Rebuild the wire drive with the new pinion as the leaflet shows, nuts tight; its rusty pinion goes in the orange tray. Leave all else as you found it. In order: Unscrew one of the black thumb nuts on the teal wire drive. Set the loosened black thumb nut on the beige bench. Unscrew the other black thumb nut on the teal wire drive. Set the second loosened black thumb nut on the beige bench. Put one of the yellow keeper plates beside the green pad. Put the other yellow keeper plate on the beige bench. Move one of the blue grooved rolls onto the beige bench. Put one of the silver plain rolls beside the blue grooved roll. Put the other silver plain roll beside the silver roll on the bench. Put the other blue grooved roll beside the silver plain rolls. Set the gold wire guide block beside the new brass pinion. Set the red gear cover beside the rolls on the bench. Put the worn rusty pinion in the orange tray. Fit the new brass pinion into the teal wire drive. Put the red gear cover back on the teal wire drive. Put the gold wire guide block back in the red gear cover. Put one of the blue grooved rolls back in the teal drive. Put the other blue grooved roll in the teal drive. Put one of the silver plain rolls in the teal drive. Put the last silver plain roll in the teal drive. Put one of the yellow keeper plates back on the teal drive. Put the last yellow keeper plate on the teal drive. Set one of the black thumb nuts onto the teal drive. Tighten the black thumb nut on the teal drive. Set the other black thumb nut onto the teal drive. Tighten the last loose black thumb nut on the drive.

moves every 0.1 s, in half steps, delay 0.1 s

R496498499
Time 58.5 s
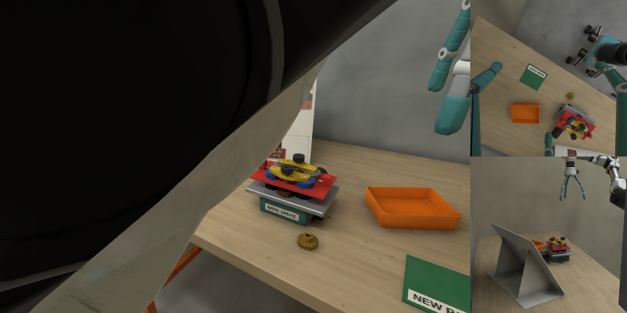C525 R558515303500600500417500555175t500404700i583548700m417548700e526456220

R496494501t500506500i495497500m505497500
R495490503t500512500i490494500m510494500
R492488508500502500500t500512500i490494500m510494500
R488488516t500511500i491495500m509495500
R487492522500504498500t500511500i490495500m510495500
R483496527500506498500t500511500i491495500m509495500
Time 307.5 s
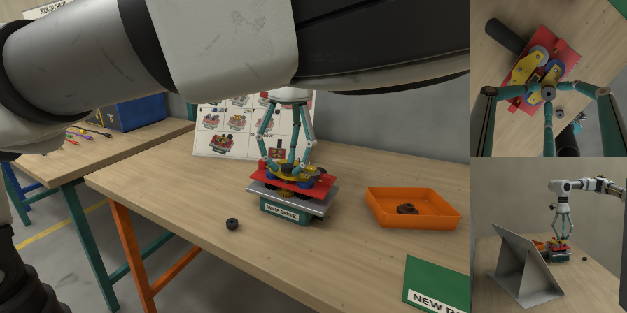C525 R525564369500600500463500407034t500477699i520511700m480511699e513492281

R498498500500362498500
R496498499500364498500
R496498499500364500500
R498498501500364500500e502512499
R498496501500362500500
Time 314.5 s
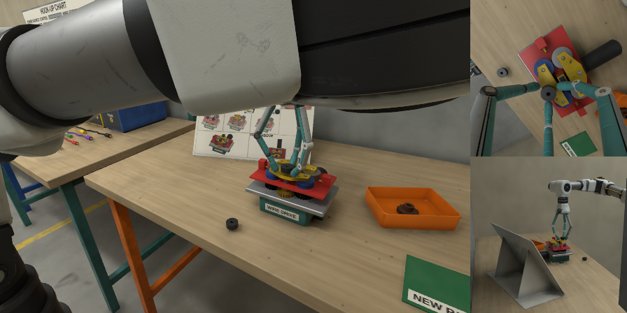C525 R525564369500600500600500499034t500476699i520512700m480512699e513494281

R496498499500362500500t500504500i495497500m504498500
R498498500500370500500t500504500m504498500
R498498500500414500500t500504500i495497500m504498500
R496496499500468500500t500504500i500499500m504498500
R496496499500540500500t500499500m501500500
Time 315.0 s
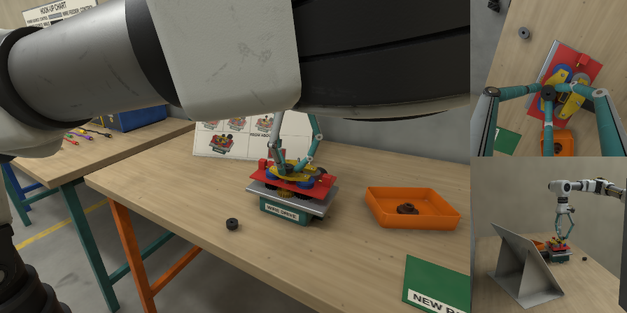C525 R525564369500600500563500578026t500480700i516510700m484509700e514494281

R496498499500594500500t500505498i492494497m506496497
R498498500500626500500t500509497i485492495m511492496e500506498
R496498499500636500500t500508498i487495496m510492496
R496498499500636500500t500509498i486495496m511491496
R496496499500638500500t500510497i484494495m513490495
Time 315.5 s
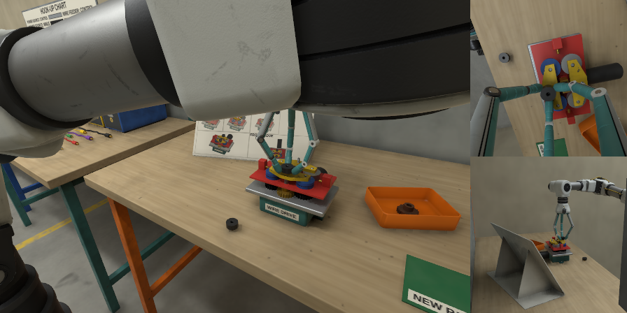C525 R525564369500600500599500511023t500482699i515508700m485510699e514494281

R496498499500638500500t500511496i482493493m514488494
R496498499500638500500t500512496i480492492m516487493e500506498
R496498499500638500500
R496496499500638500500i481492493
R496496499500638498500
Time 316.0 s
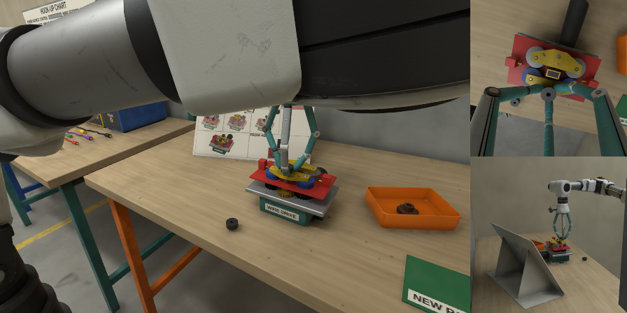C525 R525564369500600500556500417022t500483698i514509699m485509699e514494281

R496496499500630498500
R496496499500588500500
R496496501500544500500t500509497i484494494m514489494
Rt500507498i486496496m511490496
hold
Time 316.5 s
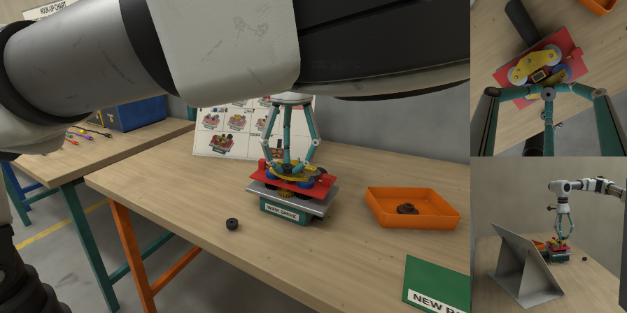C525 R525564369500600500488500401022t500482698i514509699m485509699e513492281

Rt500508498i485495495m512490495
R496498499500506500500t500510497i482493494m515488494
R496498499500548500500t500511497i481492493m517487493e501510496
R496498499500594500500
R496498501500624500500
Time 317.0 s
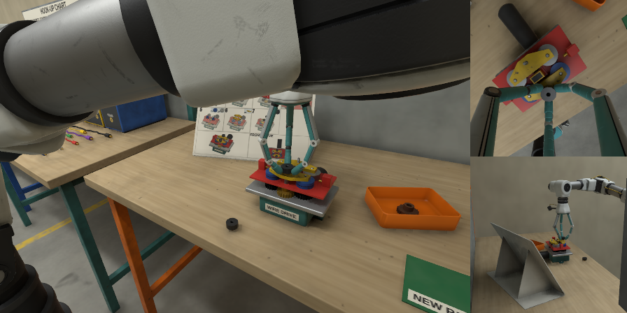C525 R525564369500600500471500404022t500482699i514509699m485509699e513492281

R496496501500634500500i481493493
R496496501500638500500e500504498
R498498501500638500500
R498498501500638500500
R498498501500638498500
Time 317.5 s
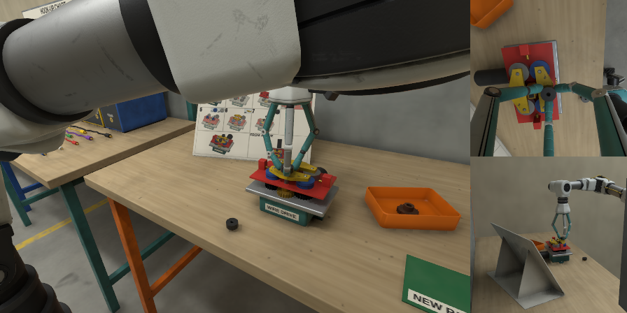C525 R525564369500600500402500478022t500482699i514509699m485509699e513492281

R498498501500638498500
R498498501500638500500e500506498
R498496501500638500500
R498498500500638500500
R498498500500638498500
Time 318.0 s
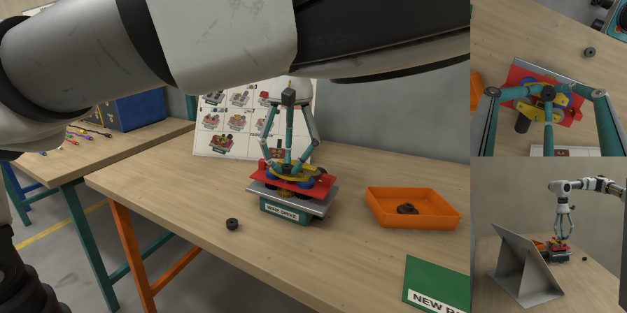C525 R524564369500600500436500576022t500482699i514509699m485509699e513490281

R498498500500628498500t500509497i486495495m513491495
R498498500500584500500t500503499i495498498m504497498
R498498500500526500500t500499500i501500500m499500500
R498498500500456500500t500499500i501501500m499500500
R498498500500404500500t500498500i501501500m498500500e503516497
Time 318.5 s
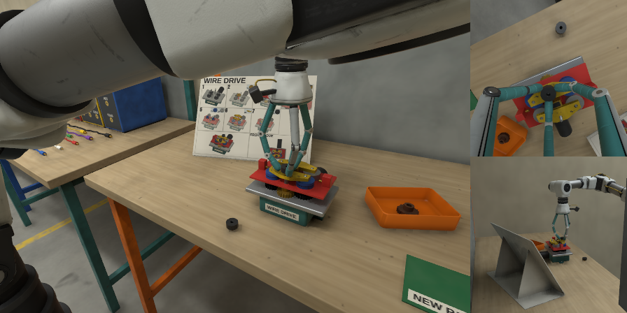C525 R525564369500600500495500600025t500481699i516509699m483510699e512488281

R498498500500374500500t500498500i501501500m498501500
R498498500500366500500t500497500i502501500m498502500
R498496500500364500500t500499500
R496496499500364500500e502512499
R496496499500362500500i502501500m499500500
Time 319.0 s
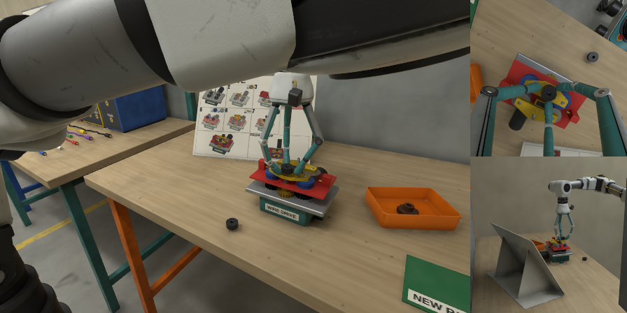C525 R525564369500600500414500551031t500478699i518512700m481511699e513490281

R496498499500362500500t500499500m499500500
R496496499500364500500i502500500
R496498499500364500500t500499501e502514499
R498498500500364500500m500501500
R498498500500362500500
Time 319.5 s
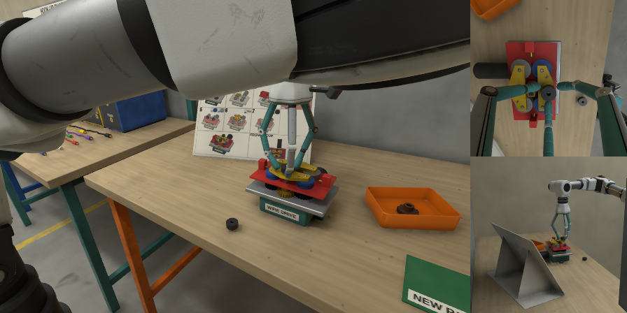C525 R525564369500600500414500448034t500477699i520512700m480511699e513491281

R498496500500364498500
R496496499500364498500
R496498499500364500500e502514499
R496498499500362500500
R498498500500362500500
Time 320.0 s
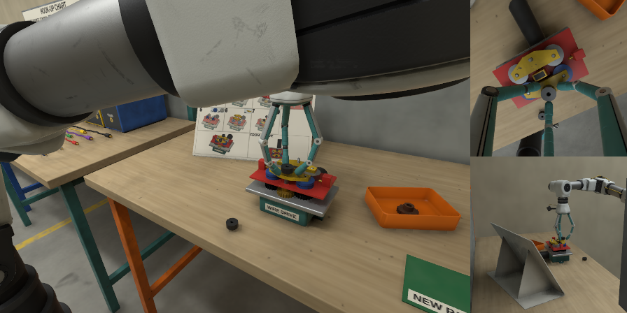C525 R525564369500600500505500400034t500477700i520512700m480512699e513492281

R498496500500362500500
R496496501500364500500
R496496501500364500500e502510500
R498498500500364500500
R498498500500364500500
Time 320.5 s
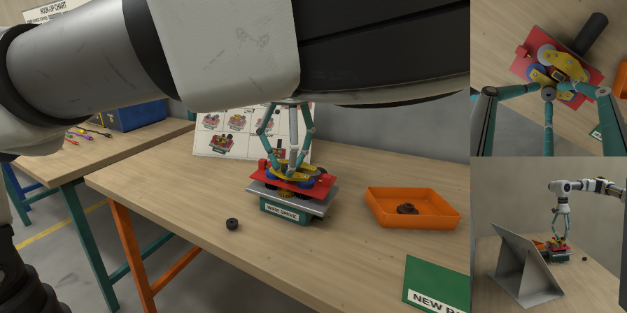C525 R525564369500600500591500458034t500477700i520512700m480512699e513493281

R498496500500364500500
R496496501500362500500t500504500i497498500m502498500
R496496499500362500500t500506500i495497500m504497500e502512500
R496498499500372500500t500506500
R498498500500414500500t500502500i495497500m504498500
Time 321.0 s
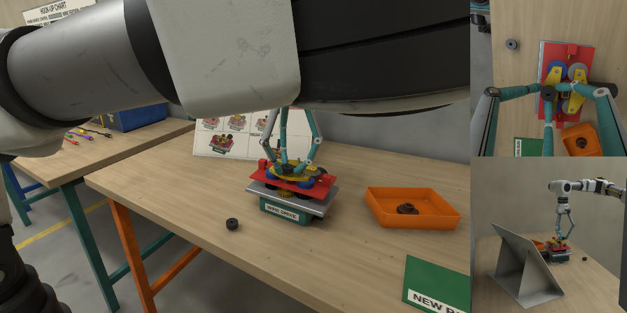C525 R525564369500600500580500560027t500481700i517510700m482510699e514494281

R498498500500468500500t500503499i498498499m502499499
R498498500500538500500t500508497i492495497m508496497
R498498500500594500500t500514495i486491494m514493495
R498496500500626500500t500516495i482490493m517490494
R498496500500636500500t500515495m515490494e500502500
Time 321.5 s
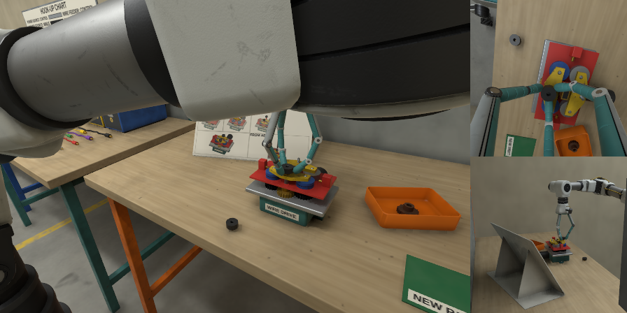C525 R525565369500600500586500552023t500482699i516508699m485510699e514494281

R498496500500638500500
R498496500500638498500
R498496500500638498500
R498496500500638500500e500504498
R498496500500638500500
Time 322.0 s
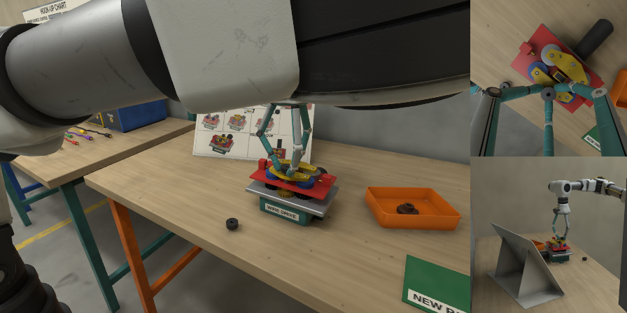C525 R525565369500600500586500449022t500483699i515509699m485509699e513493281

R498498500500638500500
R496496499500636498500
R496496499500636498500
R496496499500638500500m515489494e500506498
R496496499500638500500
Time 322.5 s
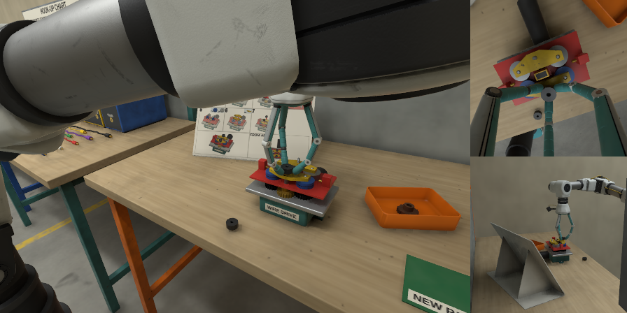C525 R525565369501600500495500400022t500483699i515509699m485509699e513492281

R496498499500638500500
R496496499500638500500
R496496499500638500500
R496496499500630500500e500502500
R496496499500590500500
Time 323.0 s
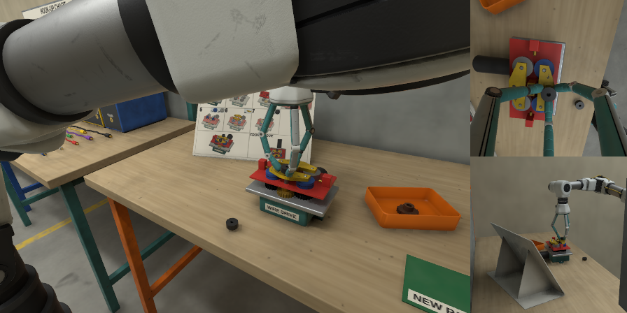C525 R525565369500600500409500458022t500483699i515509699m485509699e513492281

hold
hold
hold
hold
R496496501500548498500
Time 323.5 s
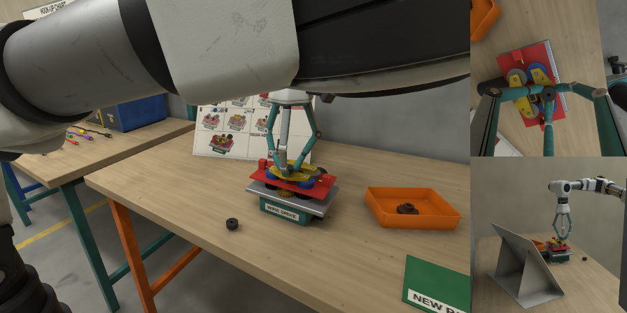C525 R525565369500600500401500485022t500483699i515509699m485509699e513492281

R496496501500598498500
R498496501500630500500
R498498500500636500500e500500500
R498496500500636500500
R496496499500638500500
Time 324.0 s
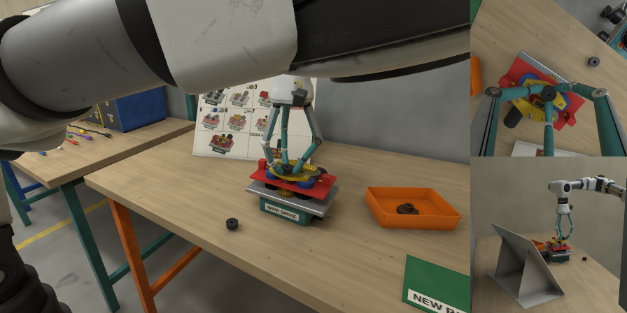C525 R525565369500600500421500561022t500483699i515509699m485509699e513490281

R498496501500638500500
R498498501500630500500t500510497i487492495m511491496e500500500
R498496501500584500500t500504499i496497499m504497499
R498496500500526500500t500499500i500501500m500501500
R498496500500456500500i501501500m499501500
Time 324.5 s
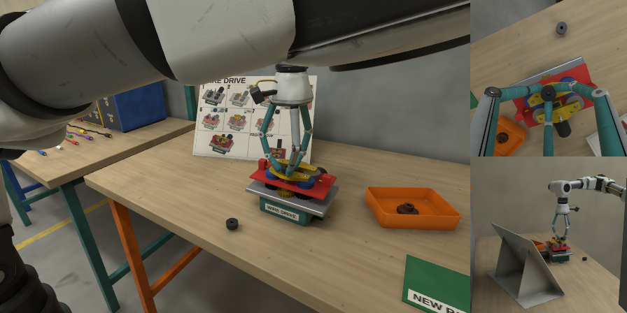C525 R525565369500600500498500600024t500482699i516509700m484509699e513489281

R496498499500404498500t500499500i501501500m498501500
R496498499500374498500t500498500i502501500m498501500
R496498499500366500500t500497500i503502500m497502500e503516497
R498496500500364500500m498501500
R498498500500362500500t500498500i502501500
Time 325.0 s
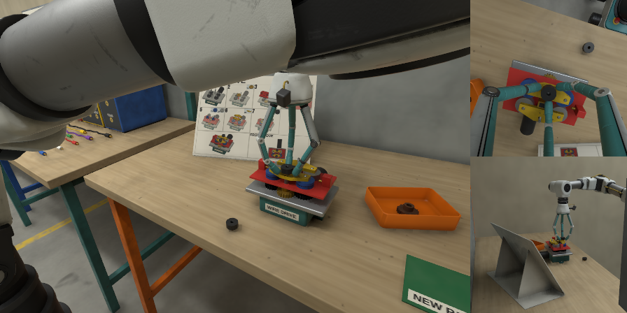C525 R525565369500600500427500568031t500478699i519511700m481511699e513490281

R498496500500362500500
R496498499500364500500m499500500
R496498499500364500500e502510500
R496498499500364500500m499501500
R496498499500362498500
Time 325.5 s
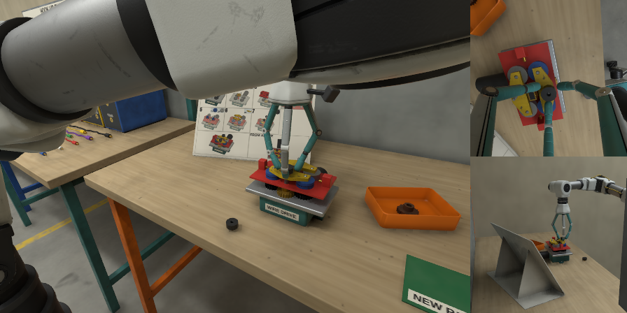C525 R525565369500600500405500468034t500477700i520512700m480511699e513491281

R498496500500362498500e502514499
R498496501500364500500
R498498500500364500500
R496498499500364500500
R496496499500364500500
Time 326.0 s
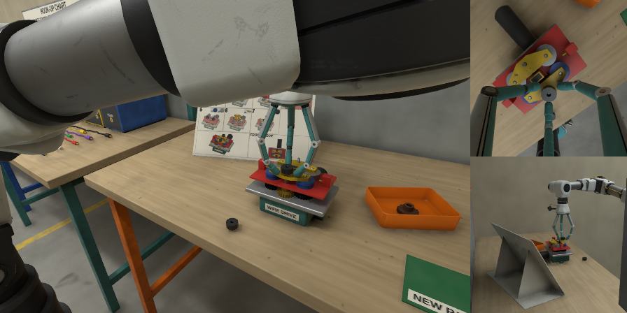C525 R525565369500600500484500401035t500477700i520512700m479512699e513492281

R496496499500364500500e502512500
R498498500500362500500
R498498500500362500500
R498496500500362500500
R496496499500364500500
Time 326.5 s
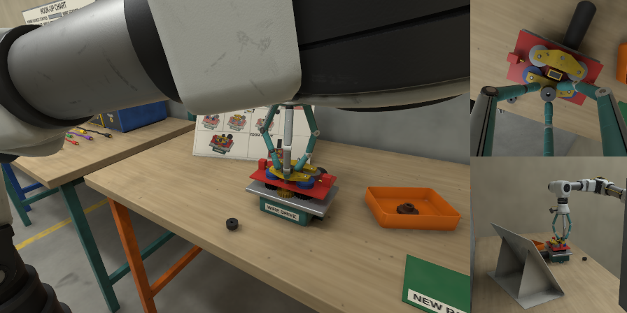C525 R525565369500600500580500439035t500477700i520512700m479512699e514493281

R496498499500364500500
R496498499500364500500e501514494
R498498500500364500500t500503500i497498500m502499500
R496498499500362500500t500505500i495497500m504498500
R498498500500370500500t500505500m504498500
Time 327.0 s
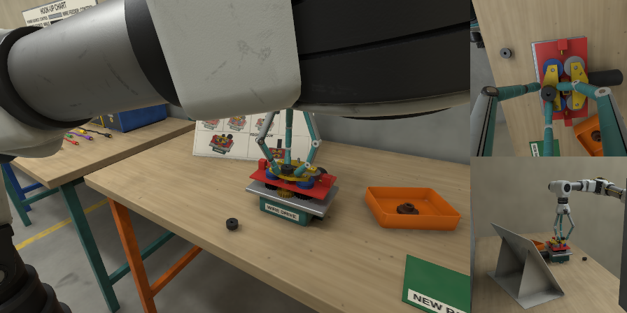C525 R525565369500600500591500541031t500478700i519511700m480512699e514494281

R496496501500414500500t500505500i495497500m504498500
R498496500500470500500t500501500i499499500m504497500
R498498500500540500500t500501499i499498499m500499500
R498498500500592500500t500507498i492494497m507496498e500506498
R496498499500624500500t500512496i485492494m512493495
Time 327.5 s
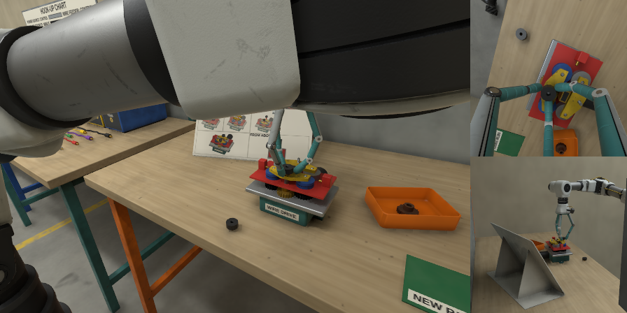C525 R525565369500600500574500567025t500481700i517509700m484509700e514494281

R496496499500636500500t500513496i482492494m514492495
R498496500500638500500t500513495i482492493m514491494
R498496500500638500500t500514496i480491493m515490494e500504498
R498496500500638498500
R498496500500638498500
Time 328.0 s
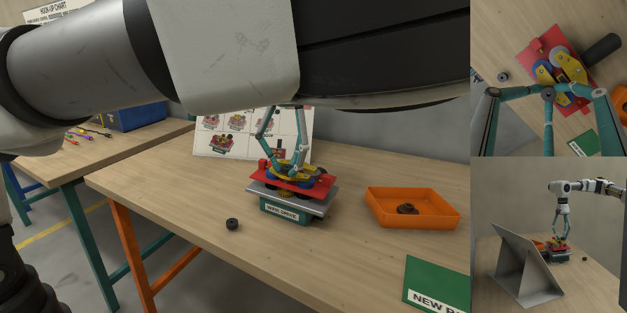C525 R525565369500600500595500468022t500483699i515509699m485509699e514494281

R496496499500638498500i481491493
R496496499500638500500e500502500
R496496499500638500500
R498496500500638500500
R496496499500638500500
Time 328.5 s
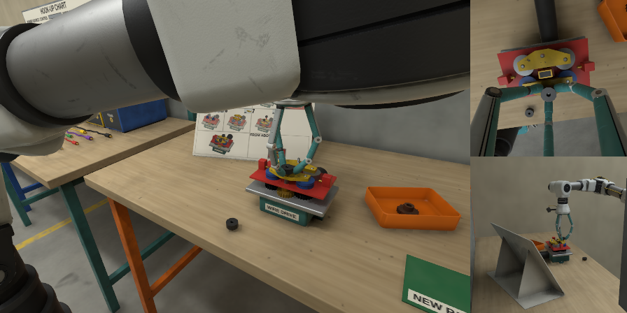C525 R525565369500600500516500401022t500483699i515509699m485509699e513493281

R496496499500638500500e500502500
R496496499500638500500
R496496499500638498500
R496496499500636498500
R496496499500636500500e500502500
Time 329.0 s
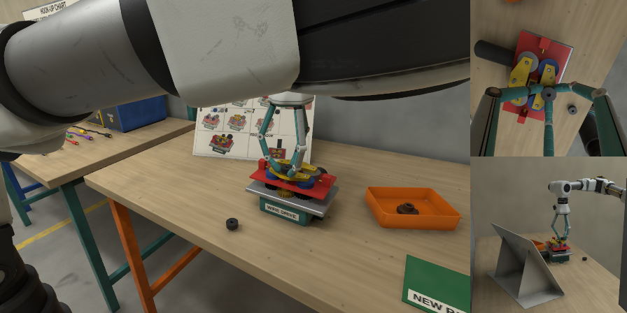C525 R525565369500600500420500440022t500483699i515509699m485509699e513492281

R498496500500638500500
R498498500500630500500t500509498i486495496m511493496
R496496501500590500500
R496496501500544500500i485495495
Rt500510497i483495495m511491496
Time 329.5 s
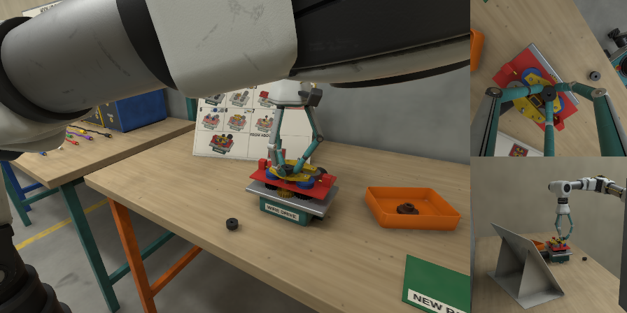C525 R525565369500600500403500526023t500483699i516508700m485510699e513491281

Rt500511496i481494494m512490495
Rt500513496i479494493m514489494
R496498499500506500500i479493492m515488493
R496496499500540500500
R496496499500570500500t500513496i479494493
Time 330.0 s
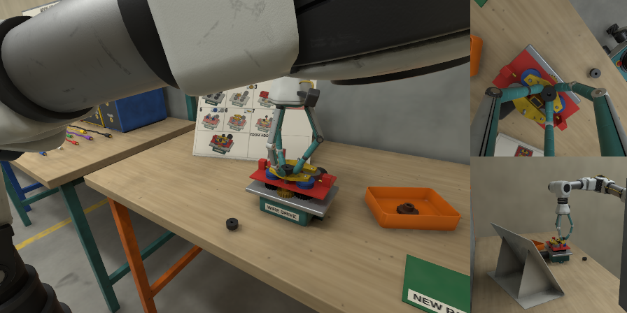C525 R525565369500600500405500531022t500483699i515508700m486510699e513491281

R496496499500562500500e501508496
R496496499500534498500
Rm514487494
Ri478495493m513486494
hold
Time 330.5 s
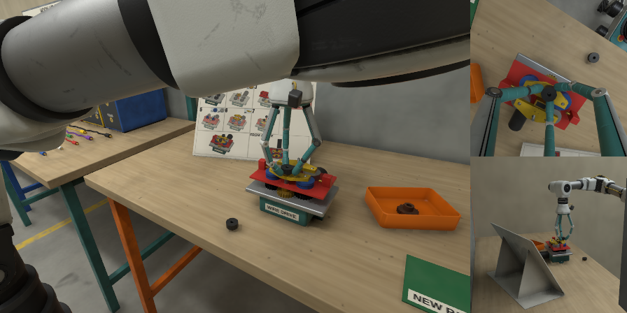C525 R525565369501600500420501560022t500483699i516508700m486511699e513491281

R496496499500506500500i477496493
R496496501500540500500
R496496501500570500500
R496496501500564500500m513485494
Ri477497492
